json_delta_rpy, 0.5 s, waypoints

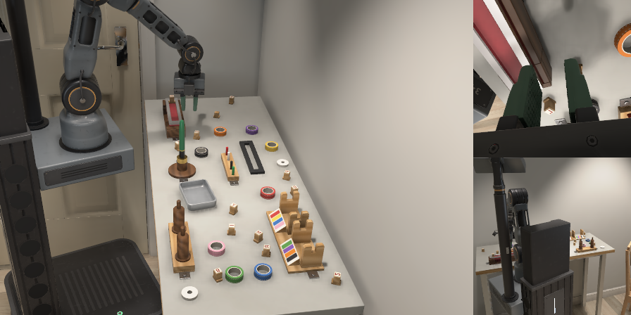R 388 -50 942, 0 1 -100, 90 -44 0, 26. Base. Camera -271 -1518 1729, 43 74 -52, 88 -47 5

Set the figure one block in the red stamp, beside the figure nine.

{"arm": {"position": {"x": 0.8, "y": -56.8, "z": -41.6}, "rotation": {"roll": -1.0, "pitch": 0.2, "yaw": -8.2}, "grip": 0.40}}
